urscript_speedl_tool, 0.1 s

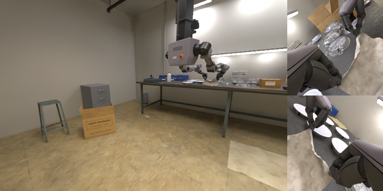R 1103 151 1675, 4 98 20, 18 -21 96, 0, tips 17 52 120, 22 60 127, 5 46 121, -12 43 56, -28 40 51. L 996 150 1831, 21 98 -4, -96 22 18, 0, tips 14 -43 125, 21 -51 126, 5 -46 124, -12 -43 55, -28 -40 50. Base. Camera 1037, -1 21 98, 100 2 0

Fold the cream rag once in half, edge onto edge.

speedl(in_tool([0.019, -0.024, 0.006, 0.04, -0.01, 0.00]), a=5) # right
rq_move(255) # right
set_thumb([0.000, 0.000, 0.000]) # right
set_index([0.000, 0.000, 0.000]) # right
set_middle([0.000, 0.000, 0.000]) # right
set_ring([0.000, 0.000, 0.000]) # right
set_little([0.000, 0.000, 0.000]) # right
speedl(in_tool([0.027, 0.020, 0.006, 0.00, 0.00, 0.00]), a=5) # left
rq_move(255) # left
set_thumb([0.000, 0.000, 0.000]) # left
set_index([0.000, 0.000, 0.000]) # left
set_middle([0.000, 0.000, 0.000]) # left
set_ring([0.000, 0.000, 0.000]) # left
set_little([0.000, 0.000, 0.000]) # left
set_base([0.000, 0.000, 0.00])
